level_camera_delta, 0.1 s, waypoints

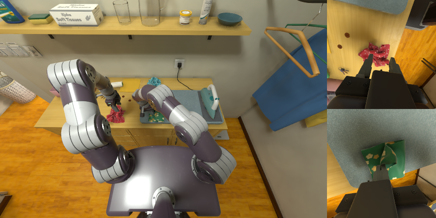R -86 732 432, 30 95 1, 95 -30 5, 3. L -320 635 425, 0 100 0, -1 0 -100, 48. Base. Head 0 57. Camera 1677, 0 84 54, 100 0 0

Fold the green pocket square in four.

R499505499501500499497 L499501501500500500500 B500500500 E500499
